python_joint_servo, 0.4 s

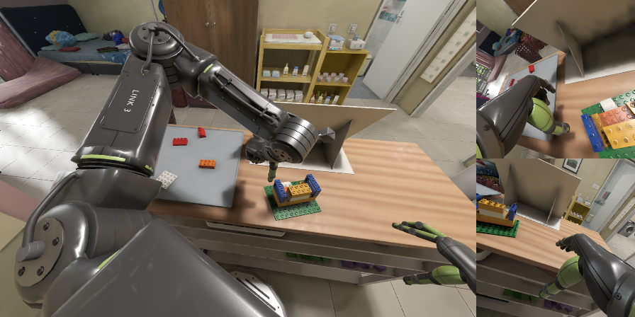R joints -13 57 12 132 -110 53 -166, 391 -241 72, 15 39 -91, 91 31 29, 96, tips 15 -12 123, 21 106 124, 4 106 125, -13 107 122, -28 104 102. L joints 116 29 -112 126 82 -100 143, 400 152 129, 0 0 -100, -62 -78 0, 52, tips 15 -1 124, 15 -92 126, 6 -43 75, -10 -40 66, -21 -39 60. Torso joints 341. Base. Head 33 47. Camera 88 42 509, 57 38 -73, 55 -84 0
right.servo_j([-0.225, 0.998, 0.211, 2.308, -1.922, 0.919, -2.896])
right.gripper.move(0.096)
right.move_thumb(0.015, -0.012, 0.123)
right.move_index(0.021, 0.106, 0.124)
right.move_middle(0.004, 0.106, 0.125)
right.move_ring(-0.013, 0.107, 0.122)
right.move_little(-0.028, 0.104, 0.102)
left.servo_j([2.031, 0.510, -1.960, 2.193, 1.425, -1.739, 2.495])
left.gripper.move(0.052)
left.move_thumb(0.015, -0.001, 0.124)
left.move_index(0.015, -0.092, 0.126)
left.move_middle(0.006, -0.043, 0.075)
left.move_ring(-0.010, -0.040, 0.066)
left.move_little(-0.021, -0.039, 0.060)
torso.move(0.341)
base.move(0.000, 0.000, 0.000)
head.move(0.582, 0.819)

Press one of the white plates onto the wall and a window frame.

right.servo_j([-0.227, 0.998, 0.213, 2.306, -1.920, 0.918, -2.900])
left.servo_j([2.088, 0.848, -2.078, 2.200, 1.319, -1.755, 2.355])
left.gripper.move(0.049)
left.move_thumb(0.015, -0.002, 0.125)
left.move_index(0.015, -0.090, 0.126)
left.move_middle(0.006, -0.044, 0.074)
left.move_ring(-0.010, -0.040, 0.065)
left.move_little(-0.022, -0.039, 0.060)
